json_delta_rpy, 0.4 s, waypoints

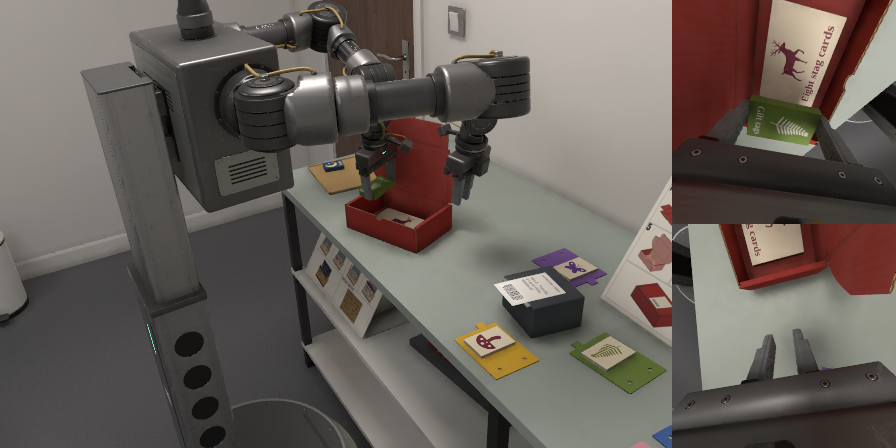R 541 -160 154, -5 16 -99, 95 31 0, 24. L 470 77 112, 10 8 -99, -95 -31 -12, 84. Base. Camera -273 -1158 809, 39 78 -48, 87 -48 -8

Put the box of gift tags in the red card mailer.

{"right": {"position": {"x": 0.2, "y": 0.1, "z": 0.4}}, "left": {"position": {"x": 32.3, "y": -91.1, "z": -0.8}, "rotation": {"roll": -0.2, "pitch": -0.2, "yaw": 0.0}, "grip": 0.74}}
